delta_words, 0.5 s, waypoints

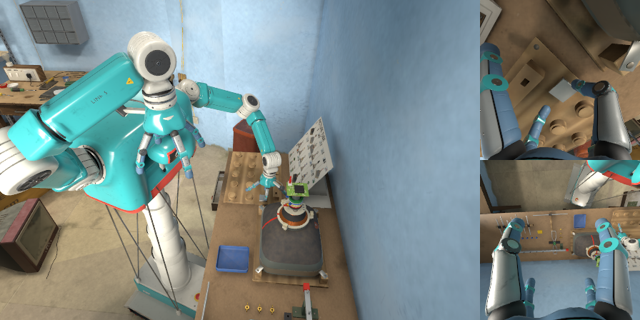R -150 388 492, 0 100 0, 80 -1 60, 126, tips 0 -73 123, 72 0 123, 0 72 123, -72 0 123. L 115 1037 1007, -8 100 1, -9 0 -100, 50, tips 0 32 123, 96 0 108, 0 -32 123, -94 0 111. Base. Camera 1806, -1 63 77, 100 1 0

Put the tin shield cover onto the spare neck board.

R right 0 L left 1 down 31 open 1t500500500i500500500m500500500r497500497
